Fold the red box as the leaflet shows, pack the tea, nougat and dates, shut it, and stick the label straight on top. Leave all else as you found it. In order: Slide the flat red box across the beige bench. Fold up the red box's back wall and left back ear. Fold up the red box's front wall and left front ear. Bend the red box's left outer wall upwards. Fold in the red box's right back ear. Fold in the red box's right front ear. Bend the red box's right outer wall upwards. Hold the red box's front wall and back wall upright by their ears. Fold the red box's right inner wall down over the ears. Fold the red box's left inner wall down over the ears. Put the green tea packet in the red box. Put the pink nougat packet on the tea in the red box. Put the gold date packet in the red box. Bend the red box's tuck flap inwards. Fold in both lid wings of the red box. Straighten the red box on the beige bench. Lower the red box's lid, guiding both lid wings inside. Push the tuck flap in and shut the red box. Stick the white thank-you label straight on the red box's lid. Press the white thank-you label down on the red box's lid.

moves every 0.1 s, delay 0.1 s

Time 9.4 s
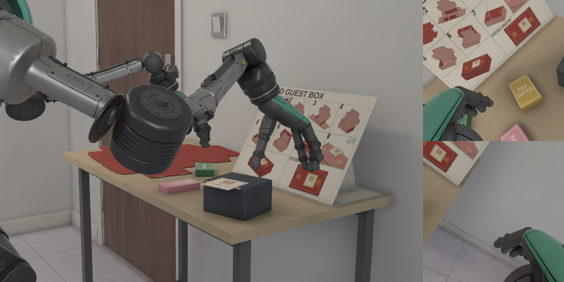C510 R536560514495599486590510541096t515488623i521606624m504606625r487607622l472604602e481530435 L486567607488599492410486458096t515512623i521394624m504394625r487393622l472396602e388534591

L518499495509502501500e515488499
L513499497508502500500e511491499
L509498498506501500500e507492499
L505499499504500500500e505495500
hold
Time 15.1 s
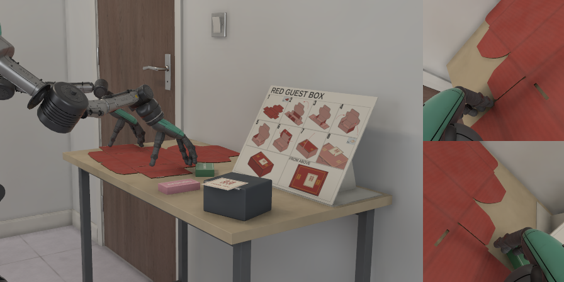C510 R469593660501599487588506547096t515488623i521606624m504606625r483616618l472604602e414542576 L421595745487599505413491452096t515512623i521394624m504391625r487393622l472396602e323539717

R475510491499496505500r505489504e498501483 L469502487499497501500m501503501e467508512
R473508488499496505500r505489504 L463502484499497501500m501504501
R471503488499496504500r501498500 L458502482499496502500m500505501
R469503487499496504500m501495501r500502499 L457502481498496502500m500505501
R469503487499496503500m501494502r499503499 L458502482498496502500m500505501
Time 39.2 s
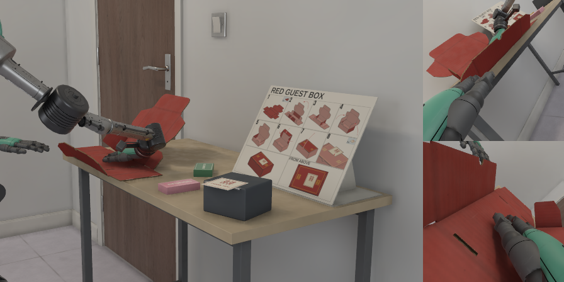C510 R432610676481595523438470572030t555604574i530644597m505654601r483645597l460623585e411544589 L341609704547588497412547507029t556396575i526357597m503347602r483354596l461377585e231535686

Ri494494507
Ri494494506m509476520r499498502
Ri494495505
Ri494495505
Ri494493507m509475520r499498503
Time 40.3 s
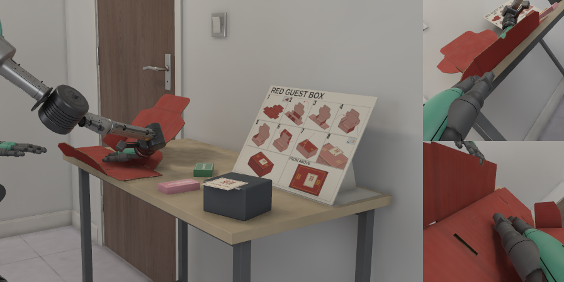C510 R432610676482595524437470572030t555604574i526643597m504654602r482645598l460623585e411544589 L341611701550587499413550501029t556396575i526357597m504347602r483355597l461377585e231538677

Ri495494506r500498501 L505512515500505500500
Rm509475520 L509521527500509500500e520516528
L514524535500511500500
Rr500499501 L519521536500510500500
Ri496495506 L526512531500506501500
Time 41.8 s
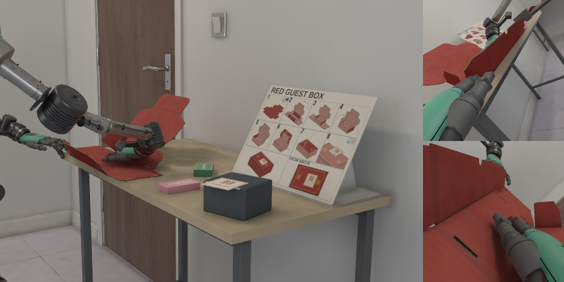C510 R432609676482596523438471573029t555604574i526643597m505653602r482645597l460623585e411544589 L357609725540589481420545540029t556396575i526357597m502348603r498393623l461377585e253543709

R503503501500500501500r500502497 L503501501500500501500m499498498r472452461
Ri499496504 Lm500498498r470442453
Ri500500501m506478516r500502498 Lm501499499r467454453
Ri501503497m504480513 Lm502500500r493492487
Ri501503497m502483512 L500502498m502501501r507505509
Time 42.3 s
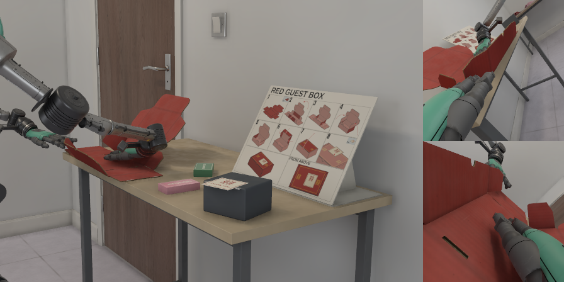C510 R433608677479594527439466572025t555604574i526640601m513647608r482646596l460623585e411544589 L359607726537591479422542545030t556396574i526357597m502345600r468347583l461377585e257541715

R501507497495499497500m500484512r500499500 L499501500m502501501r510507513
R503508497493498496500i500502498m499485511r500499501 L495498506r509505508
R505510498492497495500m499485512r500498502 L490496512m501500500r506501501
R504513499493498495500m498485512 L488496516r504499499
R501516498m496486512 L485496514500500501500r502499499
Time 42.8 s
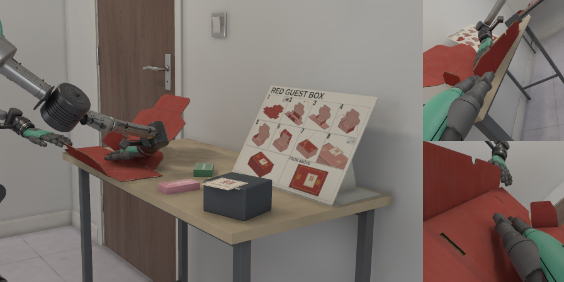C510 R434609677481596523437470572028t555604574i527644597m513650605r482645597l460623585e411543591 L356606729537591479421542544030t556396574i526357597m505347602r482357600l461377585e255540714

R497515498495498497500m495486513 L475494503503501506500
R494513498m494485515 L465492490506504511500r500498497
R490511497494497496500i501500500m495484515 L467493485508512512500r500499498
R487510497493496496500m495483516 L477495486508520511500r500499499
R488511497493496496500m496483516r501499501 L490497485507523510500r500499499
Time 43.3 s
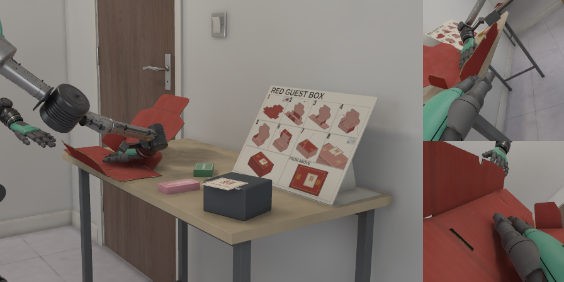C510 R431610676480595523434470569030t555604574i526645596m503654601r481645597l460623585e411544591 L340603726519597486424524560030t556396574i526357597m505347602r483358601l461377585e248524719

R490511497494496496500 L502499482506522509500
R492512498r502499501 L515500478505516506500r500499498
R494513499i501499501m502482516r502499502 L522501477503509503500
Rm506482517 L517501484501504501500r499498497
Ri501498502m507481517 Lr500500499
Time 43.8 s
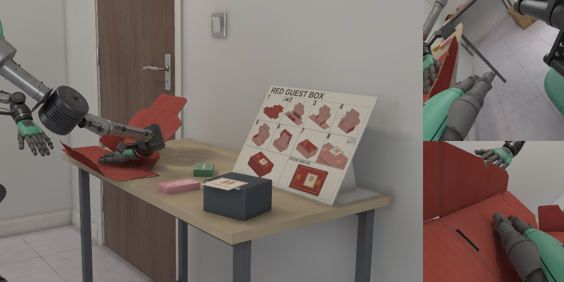C510 R429610676479595523433469568031t555604574i527645595m498654600r482646596l460623585e410544590 L345603716506599490439512579030t556396574i526357597m505347602r483359602l461377585e255529722

Ri501497503m508481518r501498503
Ri501497503m508481518
Ri501497503m507481518r501497503 Lr499495494
Rr501495505
Ri500497504m508480518r501496504 L499500502
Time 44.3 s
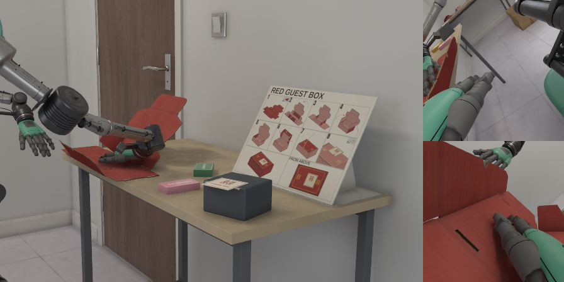C510 R429610676479595523434469568030t555604574i527644596m499654601r483645597l460623585e410544590 L345603716507599490439512579030t556396574i526357597m505347602r483359602l461377585e255530722

Ri500497504r500498502
Rm509480517
Rm510480517 L500501501
hold
Rm511480518
R496512496493497495500i499497503m511480518r499498502
R494511494493496495500m512480518
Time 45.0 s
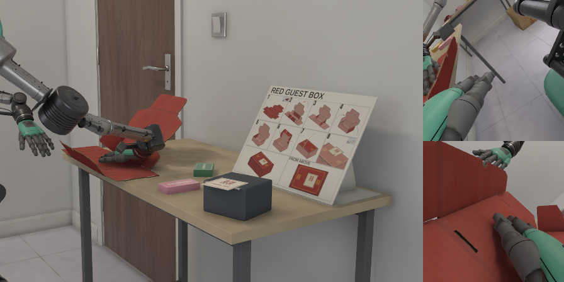C510 R429610676479595523434468568030t555604574i528644597m500653601r483645597l460623585e410544590 L345603716507599490439512579030t556396574i526357597m505347602r483359602l461377585e255529722

R491510493493494495500
R491511492493493495500i499497503m513480517
R491511491494493495500m514480517
R492511491494493495500i499497504
R493512492m515480517r499499501
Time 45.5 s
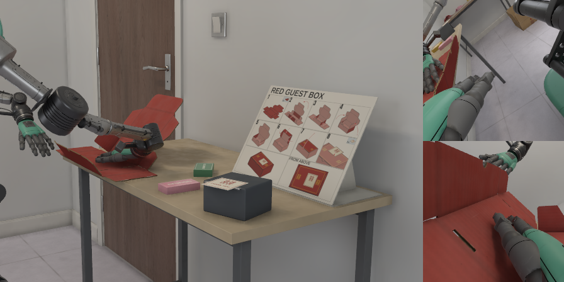C510 R426610674478595522430469564029t555604574i527643597m501653602r483644598l460623585e410545588 L345603716507599490439512579030t556396574i526357597m505347602r483359602l461377585e255529722

R495514494
Ri499497503m515480517
Rm515479517
hold
Ri498496504m516478518
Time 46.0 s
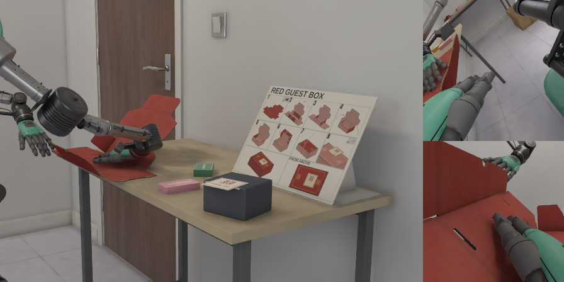C510 R426610673478595522429469563030t555604574i527644596m502654601r483645597l460623585e410545588 L345603716507599490439512579030t556396574i526357597m505347602r483359602l461377585e255529722

R497513495
Rr499498502 L508500506
Rm516478518 L522500518499500499500
Ri498496505r499498503 L536500524499503498500
Rm517477518 L545499523499506499500
L549497514500509500500r499496495
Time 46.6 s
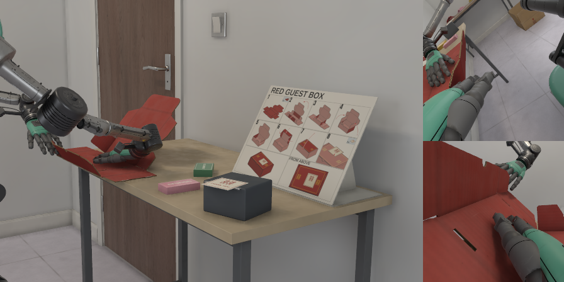C510 R426610673478595522429469563030t555604574i527644596m503654601r483645597l460623585e410545588 L355603723508599488442514580030t556396574i526357597m505347602r484359602l461378585e269540722

L550496503501512500500
Ri497496505r498499501 L548497488501515499500m497499499
Rm516477518 L543499474501517499500
Ri497496504 L531500473500514500500m498498497r500501500
Ri497497503 L515500485m500500499
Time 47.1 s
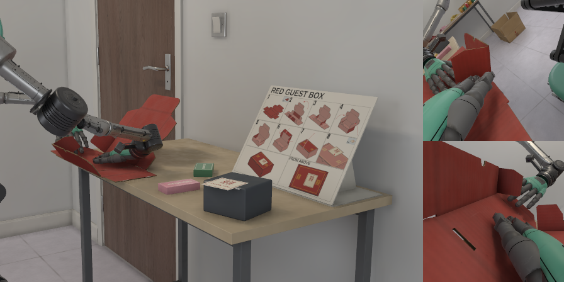C510 R426610673477595522429469563030t555604574i527644597m506654601r482645597l460623585e410545588 L379602719505599486465514592029t556396574i526357598m504347602r482357601l461378585e297546721

Rm514476518
Ri497496505 Li501499499r500495494
Rm513476519
Ri497496504 Lm500500501
Ri497495505 L492500507500496500500
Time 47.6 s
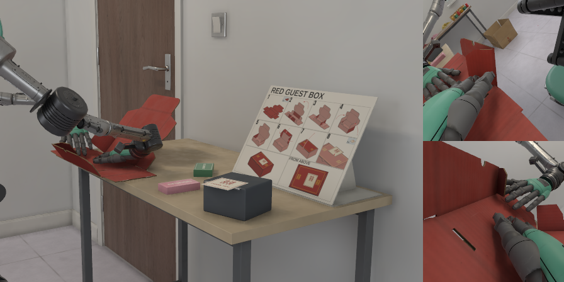C510 R426610673477595522429469563030t555604574i527644597m506654601r482645597l460623585e410545588 L381602717504599486467515593030t556396574i526356597m504347601r483359602l461378585e298546720

Ri497495504r500498502 L478499518500490500500i501499499e470494508
L465499525500485500500
Rm512476520 L457498523500482500500i501501500
Ri497496504r500498502 L453500514498479499500i500500499
Ri497497504m512475520 L451502504496478497500i500501501
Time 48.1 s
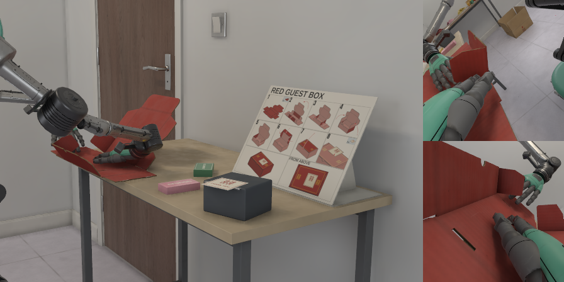C510 R426610674477595522429469563030t555604574i527643596m505654601r482645597l460623585e410545588 L368602726507599488449514585030t556396574i527356596m504347602r483358602l461378585e280543723

Rr500498502 L455503496495479496500
Ri498496505 L462504492495480495500e449465495
L467505489495481495500
Rm511475520 L473508486495481494500
L478510482495480492500
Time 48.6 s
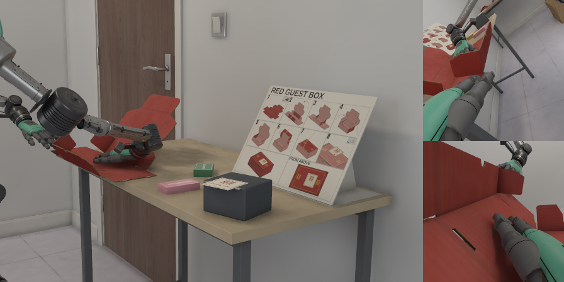C510 R426610673477595522429469563030t555604574i526643597m505654602r482645597l460623585e410545588 L346603723521597486423525558029t556396574i527357597m504347602r483358601l461378585e250527720

L483512480495479491500
L486514480495478490500
Rr500498503 L489515479496478489500e474526439
Ri499496505 L490514479496478490500e481525434
Rm510475519 L493510486498485493500e490517451
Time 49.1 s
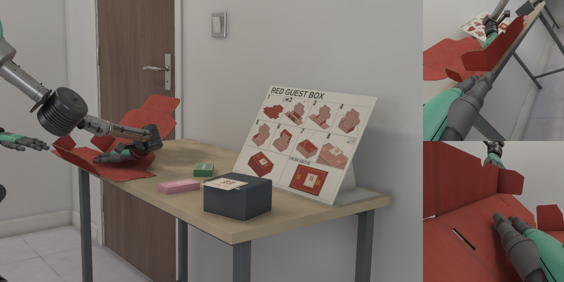C510 R426610673477595522429469563030t555604574i526643597m505654602r482645597l460623585e410545588 L338609712545589491413546519029t556396574i527357597m504347602r483358601l461378585e232534690

Rr500499502 L498504493499494497500e497507479
Ri499497503m510475519r500498502 Le500502497
Ri499497503r501496504 L501501501
Rr501498501
Ri499497503r500499500 L500501500
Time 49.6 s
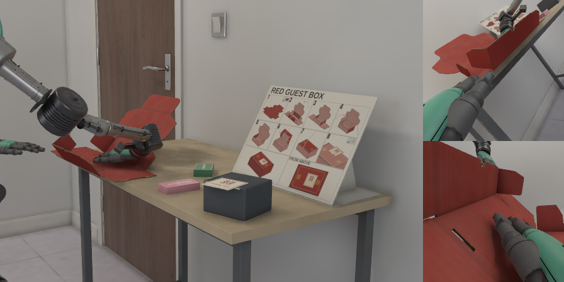C510 R426610674477595522429468563029t555604574i526643598m505653602r482644599l460623585e410545588 L337611709550587494414550510029t556396574i527357597m504347602r483358601l461378585e232536684

Rr500500499 L501514498
Rr500500499 L503530496500499500500
Rr501500499 L514528503
Rm510476519r501500498 L527515514e521518517
Ri500498502r501500498 L530504519
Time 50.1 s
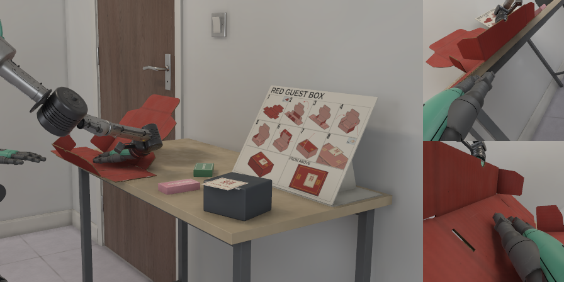C510 R425610674477595522429468563029t555604574i526643598m505653602r482644599l460623585e410545588 L340620709550586494414550509029t556396574i527357597m504347602r483358601l461378585e236543682

Rm509477519r501500497 L524499517
Rr500501496 L513488511
Rr500499498 L504478506
Rr500503495 L501473504500505501500
Rr500501500 L502473508500512502500m500499499e500477533
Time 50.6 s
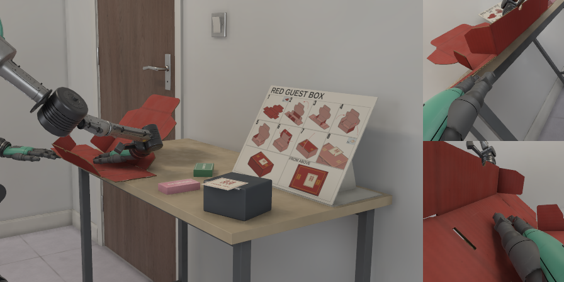C510 R426610673477595522429469563030t555604574i526644596m505654601r483645595l460623585e410545588 L349616716550587494414550509029t556396574i527357597m504347603r483358601l461378585e241545692

Rm509475520r500501501 L507473510501518503500m500498498e509476542
Ri500496504 L512473509501521505500m500498497e516477545
Rr500498503 L518476508502523507500e526482544
Ri500496504m509475520 L524479507504524508500m501497496
Ri500496505 L528482505505522508500i499500500
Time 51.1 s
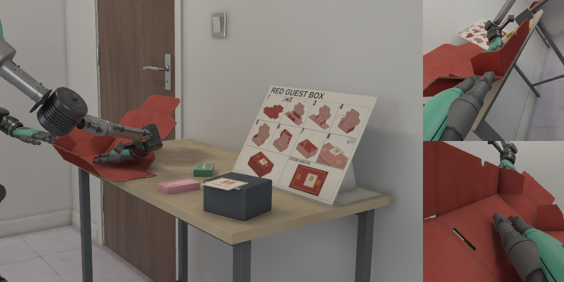C510 R426610673477595522429469563030t555604574i526643596m505654601r483646596l460623585e410545588 L354602721536591481419541542029t556396574i529356597m504348603r483358601l461378585e251532717

Ri500496505m509475520 L530487501506520509500
Rr500499501 L529491497506518508500m499500500
Ri500496504 L526495496506515507500m496501501
L516493502505510506500m496501502
Ri501497504r500499502 L504488510504505505500m495502503
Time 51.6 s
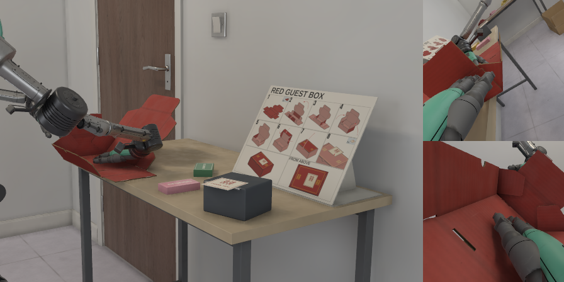C510 R426610673477595522429469563029t555604574i526643597m505654602r483645597l460623585e410545588 L367595721518597481434526570032t556396574i527356597m509342596r483358601l461378585e269537724

L496484515504502504500m494503504
Rm508474520 L494482516504502503500m495503504
Ri500497503r499499501 L493480517504502503500
L493480518504502504500
Rm508475520 L493479520504502504500
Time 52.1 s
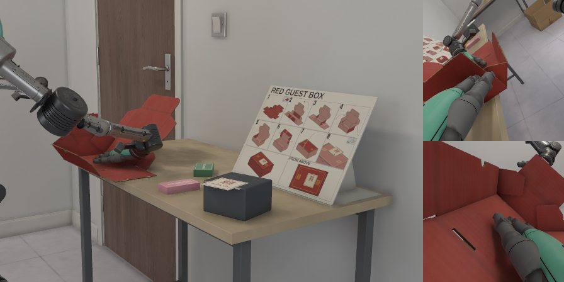C510 R426610673477595522429469563029t555604574i527643597m505653602r482645597l460623585e410545588 L364586729511599488436516575029t556396574i527356597m502348604r483358601l461378585e269531728

Ri501497504 L493479520504502504500m501501501
L494480518504502504500
Ri501497503 L497481516504502504500m502499498
L499481515504503503500m502498497
L499481514504503503500
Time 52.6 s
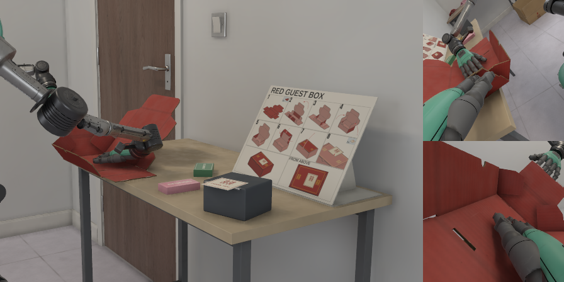C510 R426610673477595522429469563029t555604574i527643597m505653602r482645597l460623585e410545588 L360575739503600495438506578029t556396574i527356597m503349604r483358601l461378585e271526731

L500487510
Rm508475520r500499501 L500495504m500499499
Ri501498502
Ri501498501
Ri501498501 L501500500
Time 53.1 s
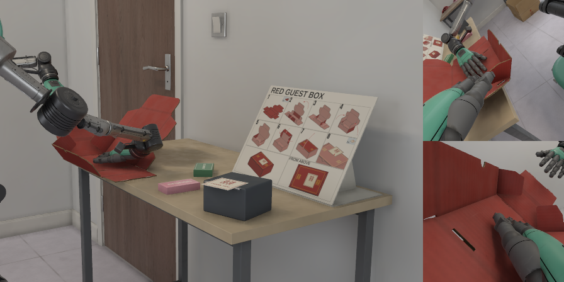C510 R426610673477595522429468563029t555604574i527643598m505653602r482645598l460623585e410545588 L360571742501600498440502580030t556396574i527356597m504347602r483358601l461378585e272525731

R494506498i501498500 L510497493501501501500
R490494502i501499499 L521493484503501502500
R490482503i501500498 L528493477504501503500
R495474500i500502498m506479515r500501499e510489488 L529496474503501502500
R505478488496501496500i499500501 L527502472502501501500
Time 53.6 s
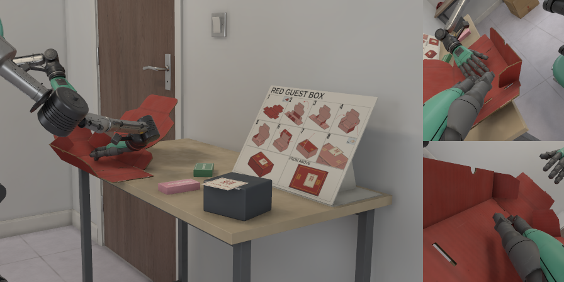C510 R423604674479596518427472563020t555604574i528642597m510637617r482644598l460623585e411545585 L369568736498600502441497581030t556396574i527356597m504347602r483358601l461378585e278528732

R516488473496506497500i499500501m501498501 L525507471502501501500
R522498462496509498500i499501500m494516489 L523510470502500502500
R526500459497511498500i500501499m493520485 L523511470502500501500
R526500458498512498500m494516488 L523513470502500501500e520508495
R526499458498511498500m497510491 L522514471502500501500
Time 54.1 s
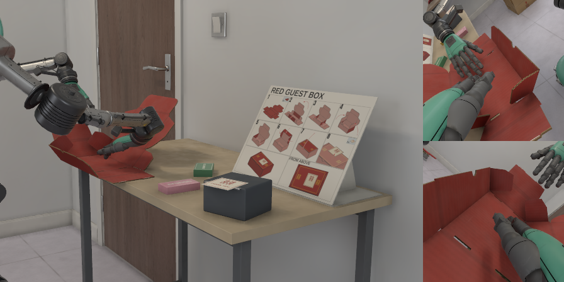C510 R435600656487598515438480576026t555604574i527643597m505647609r482645597l460623585e414540565 L383574719495600506442492581030t556396574i527356597m504347602r483358601l461378585e292534730

R526500458497511498500m499506493 L520518473
R526501458497511499500e499487469 L519522475501500500500
R527501458498511499500 L517526477501500500500
R528502459499510499500 L515528479501500500500
R532504466499509500500 L512528481
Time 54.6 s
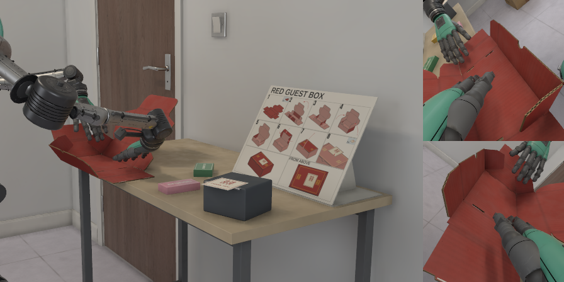C510 R448600636492599514452484586029t555604574i527643597m504653602r482645597l460623585e413535552 L392585707493599509442489580030t556396574i527356597m504347602r483358601l461378585e301539726

R537506477499510500500 L510525484501500500500
R539507497500510500500 L507517490
R539508516500509500500
R535507526500508500500
R530506526499506499500
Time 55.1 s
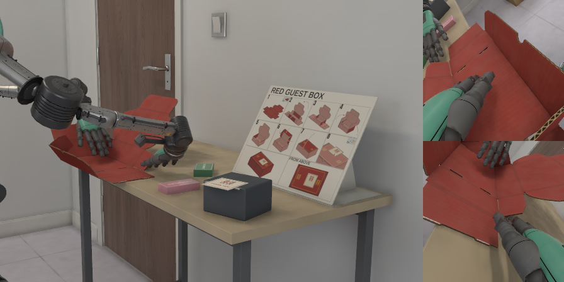C510 R470604634493599515469483594029t555604574i527643597m504653602r482645597l460623585e417536563 L396593702493599510442488580030t556396574i527356597m504347602r483358601l461378585e305543722

R519504517499504499500
R507501508
hold
hold
L500500500
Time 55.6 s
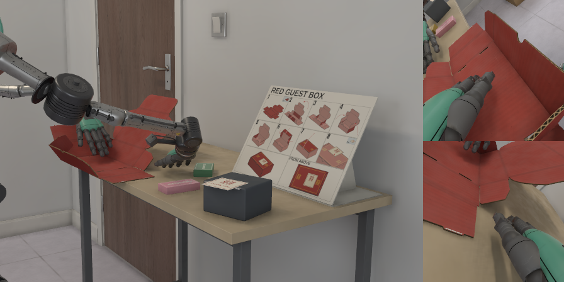C510 R475605638494599515473484595029t555604574i527643597m504653602r482645597l460623585e418536572 L396593702493599510442488580030t556396574i527356597m504347602r483358601l461378585e305543722

hold
hold
R500500501
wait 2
R491500506 L496508495
R482501511 L493515491
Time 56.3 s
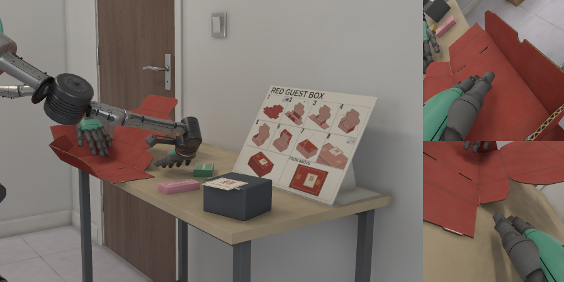C510 R474605639495599515473485595029t555604574i527643597m504653602r482645597l460623585e418536571 L396594702493599510442488580030t556396574i527356597m504347602r483358601l461378585e305544721

R478501513e495504484 L494518493
R480501512 L498516497
R487501508 L500515499
R492501501500499500500 L499516500
R484499491500498500500 L499514499m500502503r499498497
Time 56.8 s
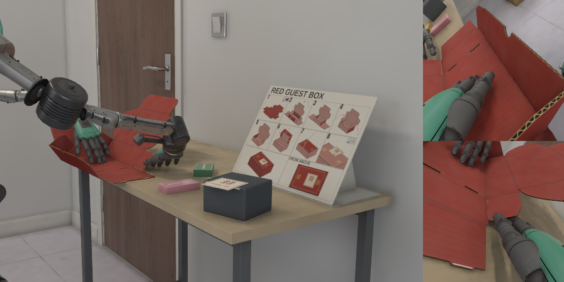C510 R465605644495599514472485595029t555604574i527643597m504653602r482645597l460623585e416538565 L395601700495600508441491580031t556396574i527356597m505344598r483356599l461378585e303546720

R472496483500496500500 L499512499m499502503
R467492482501492500500 Lm499504505r498500498
R468488487501489501500 Lm499505506r498500499
R468489496500490501500 Li499502502m499506507r498504502
R468491505500493501500i502501499 Lm499508510r498500498
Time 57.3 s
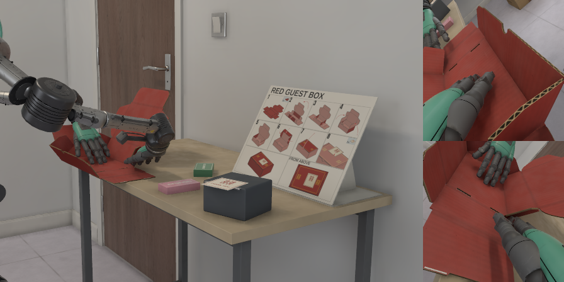C510 R452602637494599514463484591029t555604574i525643598m504653602r482645597l460623585e413536552 L395602699498600506441494581032t556396574i527355595m505342596r483355597l461378585e302547719

R467494515500500500500m501500501e497495489 Li499502503r498502499
R468497521500508500500e497496490 Lm500509511r498500498
R472501524500514501500m501501499e497499493 Li500503503m500508510r499497496
R478504526500516501500 Li500504504m500509511r500499500
R490504525500514500500i499500500 Li500503503m500510512r501499501
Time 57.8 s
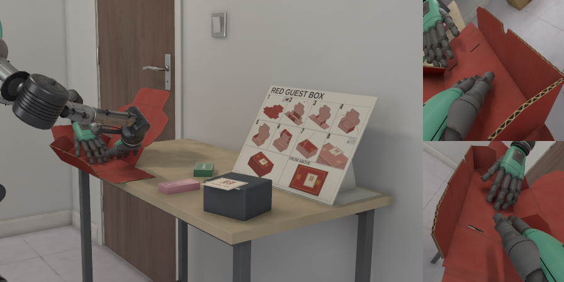C510 R433599646495599514471485595029t555604574i527644596m505653603r482645597l460623585e410535545 L395602699497600506441494581032t556396574i527356596m504342596r481353593l461378585e302547719

R500504521501509500500 Lm500512513
R505504515501504500500 Lm499513514r501502503
R506504505500500500500 Li500503503m499513514
R505504483500492500500
R506504462500485500500 Lm499513514
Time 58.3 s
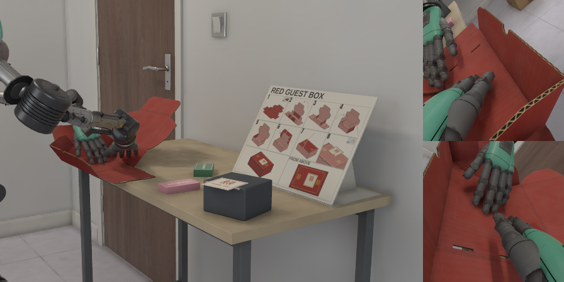C510 R432601654496599515481484597030t555604574i526644596m505654602r483645597l460623585e411537549 L395602699498600505441494581031t556396574i527357597m505343598r482355596l461378585e302547719

R512504451500484500500r499499501 Lm499514515r500501501
R519504450500486501500 Li499503503m499515516
R524503450500488501500 Lm499516516r500500501
R524503450499490500500
R514502450499492500500r501500500 Lm499516516
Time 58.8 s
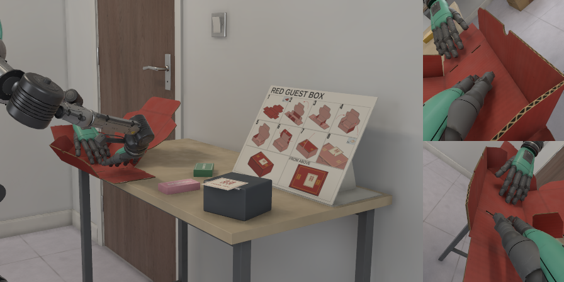C510 R440603631493599515458484589030t555604574i526644596m505654602r482645598l460623585e409533541 L395602699498600505441494581030t556396574i526358597m504344599r482355597l461378585e302547719

R500503451500493501500 Li500501502m499517516
R480502457500494501500e492475473 Lm499517517
R464503465499495500500
R455503477499496500500 Li500501501m499518517
R453503490500496501500 L497510501m499517516
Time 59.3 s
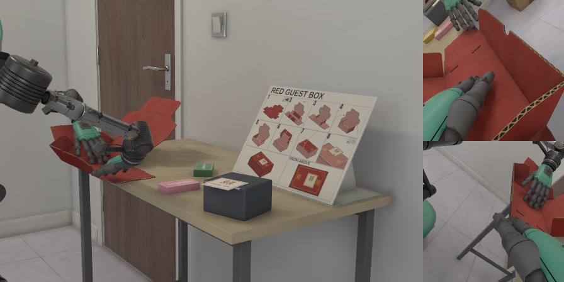C510 R435604607492599513447484583030t555604574i526644596m505654602r483645598l460623585e405522529 L395601699498600505441495581030t556396574i527358598m504345600r482355598l461378585e302546719

R461501507
R474501522 Lm500518517
R501500528 Li500500499
R526499530500499500500 Li500499499m500519517
R535499536499496500500l499502498
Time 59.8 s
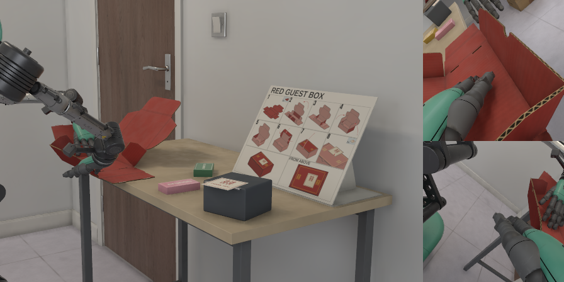C510 R422604612491599514445483582030t555604574i526644596m505654602r483645598l461622587e404523528 L395601699498600505441495581029t556396574i526358598m504346601r482355598l461378585e302546719

R536498540499492500500r499500500
R527496545500489500500r498501499e519529549 Lm501519517
R515496548500487499500r497501498 Li500500499
R498497549500484499500m498501498r499500499
R486499546500484500500m498502497
